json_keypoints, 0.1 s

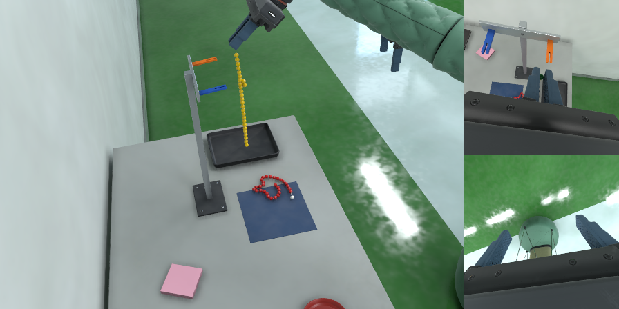R 615 -183 217, 0 0 -100, 0 -100 0, 110. L 1045 60 424, 71 8 -70, 10 -99 0, 9. Camera 1014 1005 879, 6 -77 -64, -100 0 -9
{"right": {"points": [615.4, -182.9, 336.8, 615.3, -117.9, 216.8, 615.1, -247.9, 216.8]}, "left": {"points": [960.4, 50.7, 508.0, 1046.7, 45.8, 423.5, 1043.7, 74.2, 423.6]}}

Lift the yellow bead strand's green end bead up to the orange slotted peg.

{"right": {"points": [615.4, -182.7, 336.8, 615.3, -117.8, 216.7, 615.2, -247.8, 216.8]}, "left": {"points": [970.0, 46.5, 502.1, 1056.2, 43.0, 417.7, 1053.5, 68.5, 417.8]}}
